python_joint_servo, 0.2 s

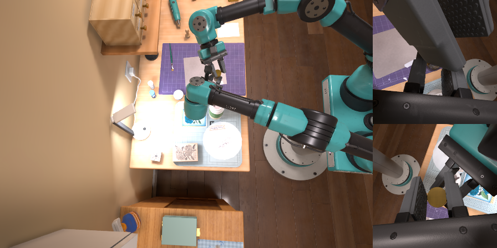R joints -1 54 55 -154 -96 -116, 721 -79 343, -40 68 -61, 87 49 -3, 27. L joints -15 63 42 42 89 80, 729 -70 290, -36 -81 -47, -91 40 0, 23. Camera 755 340 1118, 9 -25 -97, -99 -9 -7
right.servo_j([-0.010, 0.947, 0.956, -2.693, -1.683, -2.028])
right.gripper.move(0.027)
left.servo_j([-0.270, 1.104, 0.737, 0.738, 1.560, 1.395])
left.gripper.move(0.023)

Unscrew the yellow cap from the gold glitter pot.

right.servo_j([-0.016, 1.003, 0.841, -2.722, -1.799, -2.092])
right.gripper.move(0.000)
left.servo_j([-0.275, 1.168, 0.609, 0.731, 1.698, 1.379])
left.gripper.move(0.000)
